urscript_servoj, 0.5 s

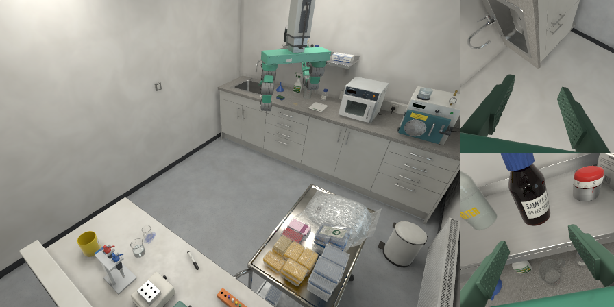R joints 11 15 55 65 116 95 -2, 628 -502 611, 58 -70 -42, -77 -64 0, 90. L joints -22 -55 44 131 133 79 -142, 407 168 413, 85 7 -53, -37 79 -48, 64. Torso joints 534. Base. Camera -2282 1088 1437, 80 -17 -57, -21 -98 -1
servoj([0.1963, 0.2673, 0.9571, 1.1429, 2.0220, 1.6519, -0.0326]) # right
rq_move(35) # right
servoj([-0.3914, -0.9620, 0.7717, 2.2794, 2.3200, 1.3764, -2.4820]) # left
rq_move(97) # left
set_torso([0.534])
set_base([0.000, 0.000, 0.0000])

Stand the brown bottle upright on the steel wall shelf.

halt
